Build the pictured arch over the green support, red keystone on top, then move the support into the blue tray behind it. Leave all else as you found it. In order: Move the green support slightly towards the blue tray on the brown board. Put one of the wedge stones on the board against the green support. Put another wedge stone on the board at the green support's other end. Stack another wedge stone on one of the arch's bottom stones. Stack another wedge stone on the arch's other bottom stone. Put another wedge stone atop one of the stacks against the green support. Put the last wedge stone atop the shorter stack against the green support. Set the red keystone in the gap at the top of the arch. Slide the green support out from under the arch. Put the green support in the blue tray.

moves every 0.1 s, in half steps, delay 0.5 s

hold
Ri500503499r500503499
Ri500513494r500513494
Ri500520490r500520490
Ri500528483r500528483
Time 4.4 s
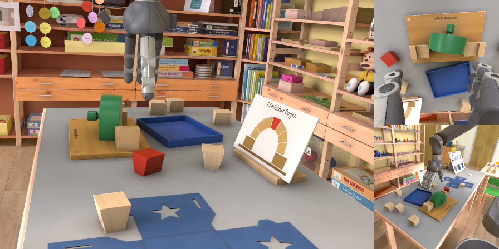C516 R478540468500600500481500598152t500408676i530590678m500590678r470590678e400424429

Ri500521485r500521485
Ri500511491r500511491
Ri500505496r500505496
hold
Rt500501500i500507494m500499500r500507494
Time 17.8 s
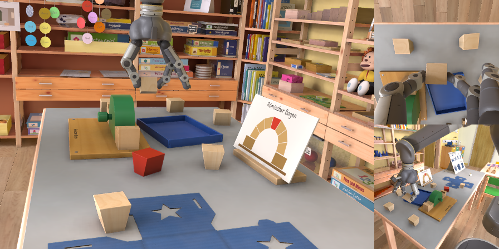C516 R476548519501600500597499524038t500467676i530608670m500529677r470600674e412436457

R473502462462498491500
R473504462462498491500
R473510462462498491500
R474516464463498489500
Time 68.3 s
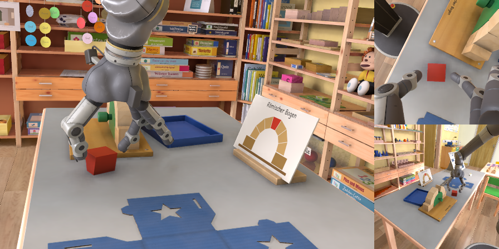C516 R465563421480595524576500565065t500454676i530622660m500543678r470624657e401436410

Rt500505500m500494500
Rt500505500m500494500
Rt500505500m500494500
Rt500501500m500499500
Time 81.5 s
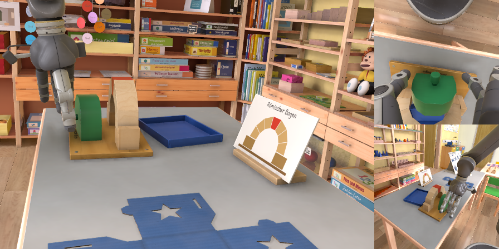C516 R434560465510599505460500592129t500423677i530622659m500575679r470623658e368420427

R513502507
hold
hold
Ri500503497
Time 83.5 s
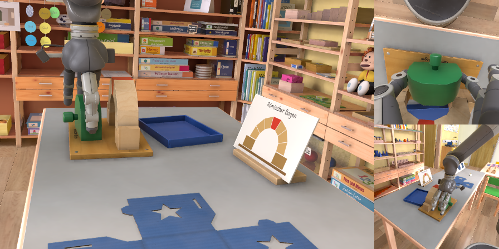C516 R445562471502600501463500593109t500428676i530615665m500561678r470615665e383426430

R492426506t500521501m500469497r500495502
R490406510r500497501
R493396513t500520501i500498501m500470497r500497501
R499394516t500523501m500465496
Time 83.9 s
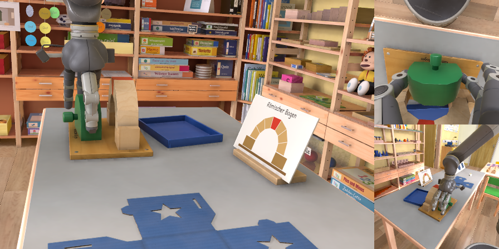C516 R445562471502600501463500593109t500429676i530606671m500561678r470605671e383425430

R510398521499500501500t500525501m500462496
R526406525t500526501i500499500
R553428532499498501500
R577456536499496501500i500499500
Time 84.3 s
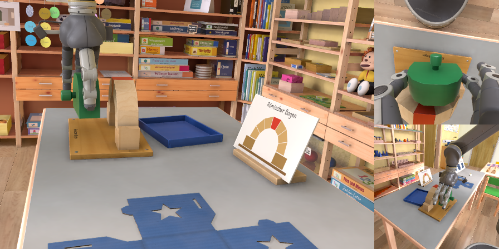C516 R444547472502600501463500593109t500429676i530599675m500562678r470597675e373422428

R593486537500496500500i500497501
R598510534500494500500
R597528530501494499500
R592544525501494499500
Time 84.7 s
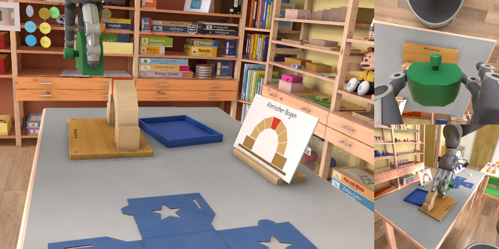C516 R446524476502600501463500593109t500428676i530597676m500561678r470595676e365420427

R584558520501494499500
R579568516501494499500
R575574514501494499500
R571576513500494497500
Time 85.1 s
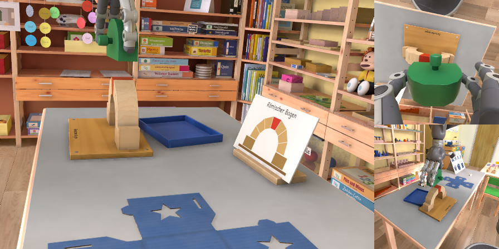C516 R465519484501600500459500591109t500428676i530595676m500561678r470595676e384426431

R564580512501496496500
R557582510
R540572505501498499500
R521556504
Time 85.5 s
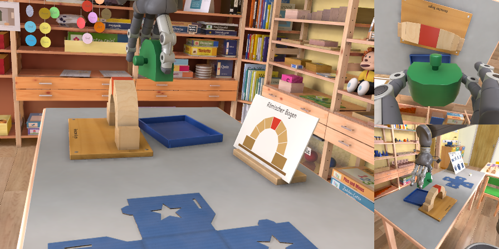C516 R484531489501600501455499589109t500428676i530594676m500561678r470595676e403438436

R509530503
hold
hold
hold
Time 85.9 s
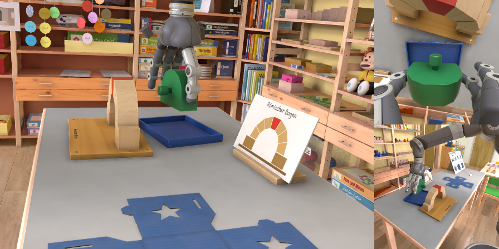C516 R498549492501600501453500588109t500428676i530594676m500561678r470595676e417452441

R499510499500500497500
R497522497
R497524497501500499500
R500520500
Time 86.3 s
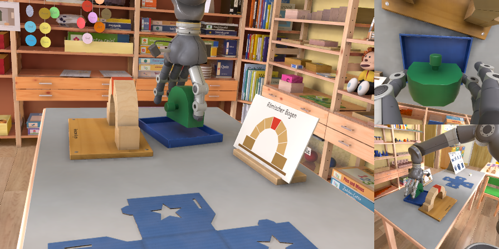C516 R501557492501600501452499588109t500428676i530594676m500561678r470595676e421456442

R500514500
R499512501
hold
hold
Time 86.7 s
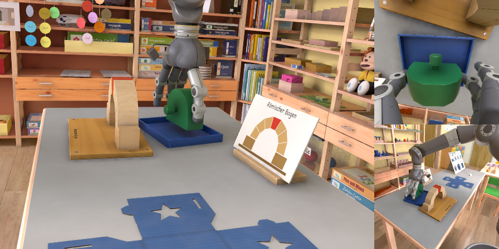C516 R501560492502600501452500588109t500428676i530594676m500561678r470595676e421456442

hold
R500502500t500513501m500481499
Rt500501500m500500501
R499502499t500498500m500501500
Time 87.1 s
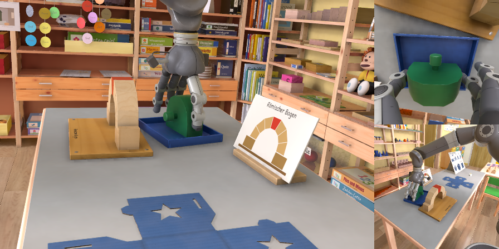C516 R501563492503600502452500588109t500428676i530594676m500561678r470595676e422457441

Rt500497500m500502500
R500500500t500496501m500502500
R500498500t500495501i500509496m500512500r500508496
R500488500t500490501i500517491m500516500r500516491
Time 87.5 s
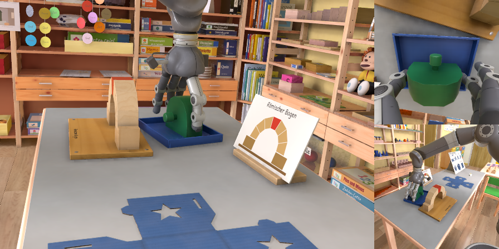C516 R501564492503600502452500588110t500428676i530594676m500561678r470595676e422457441

R500472500t500493500i500520488m500512500r500517490
R500448500t500497499i500516489r500516489
R499430499t500501499i500514490r500512491
R500414500i500510492r500509493
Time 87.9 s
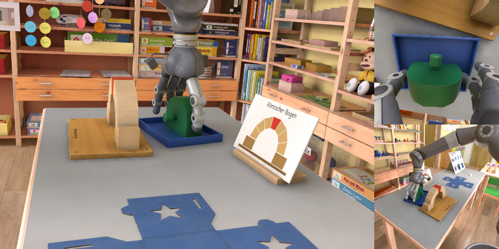C516 R501564492503600502452500588116t500425676i530594676m500564678r470595676e422457441

R500412500i500506495r500506496
R500428500
R499450499r500503498
R500474500i500501499
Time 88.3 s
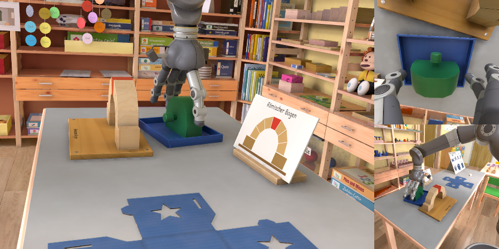C516 R501558492503600502452500588138t500417676i530614665m500579679r470613666e420455441

hold
hold
hold
hold
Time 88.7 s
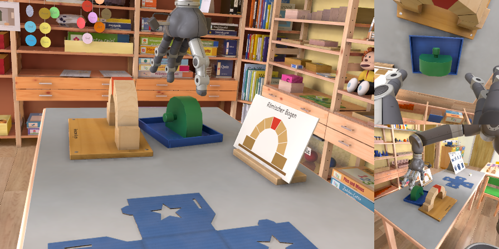C516 R501540492503600502452500588138t500418676i530624658m500579679r470623659e416450440

hold
hold
hold
hold
